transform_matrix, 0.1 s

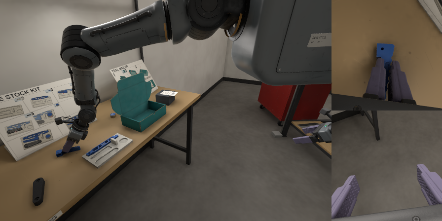R 210 -307 11, 65 35 -67, 57 -81 13, 94. L 157 835 25, -20 61 -77, 95 32 0, 11. Base. Camera -428 342 509, 89 2 -46, 0 -100 -4
right matrix: 0.499 0.570 0.653 0.210 0.464 -0.812 0.354 -0.307 0.732 0.126 -0.670 0.011; gripper: 0.094
left matrix: -0.245 0.948 -0.201 0.157 0.727 0.317 0.609 0.835 0.641 0.003 -0.767 0.025; gripper: 0.011
base: 0.000 0.000 0.000

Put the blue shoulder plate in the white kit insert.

left matrix: -0.245 0.949 -0.201 0.157 0.727 0.317 0.609 0.835 0.641 0.003 -0.768 0.029; gripper: 0.000
